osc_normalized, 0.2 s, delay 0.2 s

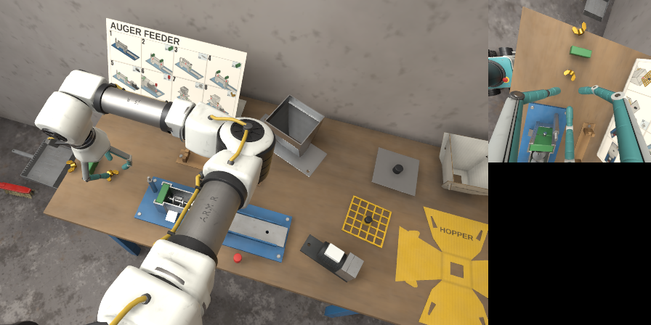R 498 -23 102, 15 -1 -99, 83 -55 13, 43, tips 0 -28 200, 24 14 200, -24 14 200. Base. Camera 72 -327 933, 46 -6 -89, -5 -100 4

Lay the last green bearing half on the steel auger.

[0.076, 0.130, -0.046, 0.067, 0.063, -0.451, 0.51, 0.000, 0.000, 0.000, 0.000, 0.000, 0.000, 0.000, 0.000, 0.000, 0.000, 0.000, 0.000]
